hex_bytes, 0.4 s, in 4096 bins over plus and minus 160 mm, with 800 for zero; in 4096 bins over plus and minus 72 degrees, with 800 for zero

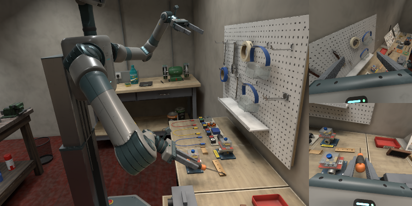R 139 593 819, 83 56 -7, -8 -1 -100, 33. L 259 7 1355, 63 46 -63, -70 0 -71, 128. Base. Camera 700, -3 32 95, 100 9 0

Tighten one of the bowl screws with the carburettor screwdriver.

A556A06638305997B9D14802801804800800800000800800800
